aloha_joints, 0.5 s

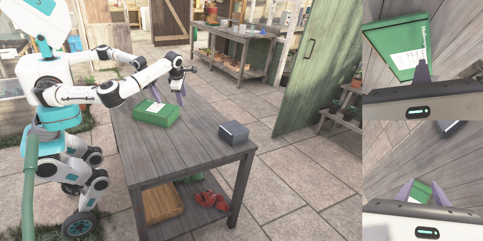R joints 100 46 -83 60 -81 84 -125, 641 -334 199, 31 26 -91, -58 -71 -40, 60. L joints 98 -4 -97 61 -91 68 14, 587 -118 99, 31 -22 -92, 77 63 11, 0. Torso joints 245. Base. Camera 189 -1203 689, 38 75 -54, 89 -45 1
[1.703, -0.067, -1.685, 1.058, -1.593, 1.183, 0.251, 0.00, 1.748, 0.805, -1.441, 1.045, -1.417, 1.474, -2.181, 0.47, 0.245, 0.000, 0.000, 0.000]

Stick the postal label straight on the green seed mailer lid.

[1.700, -0.096, -1.703, 1.129, -1.625, 1.172, 0.359, 0.00, 1.748, 0.803, -1.441, 1.041, -1.418, 1.474, -2.182, 0.47, 0.245, 0.000, 0.000, 0.000]
